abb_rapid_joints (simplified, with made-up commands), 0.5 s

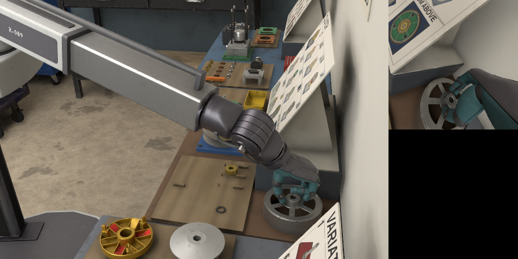R joints 31 76 309 33 -53 -60, 815 -346 54, 1 0 -100, 97 26 1, 38, tips 15 21 122, 24 74 123, 6 74 123, -9 31 78, -18 32 70. Torso joints 702. Base. Camera 606 -1083 660, -1 87 -50, 100 -1 -4
MoveAbsJ [30.6,76.2,309.1,33.1,-52.8,-60.4], v10, fine, tool0;
g_MoveTo 37.9;
Set_thumb [15.3,21.2,122.1];
Set_index [23.9,74.0,123.3];
Set_middle [6.3,74.0,123.0];
Set_ring [-8.8,31.4,78.3];
Set_little [-18.0,32.2,69.9];
Set_torso [702.2];
Set_base [0.0,0.0,0.0];

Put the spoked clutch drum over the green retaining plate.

MoveAbsJ [30.6,75.8,310.3,33.2,-52.4,-60.7], v10, fine, tool0;
g_MoveTo 30.0;
Set_thumb [15.3,24.9,122.6];
Set_index [23.9,66.0,123.3];
Set_middle [6.3,69.5,123.0];
Set_ring [-9.1,31.3,76.8];
Set_little [-17.4,32.7,70.3];
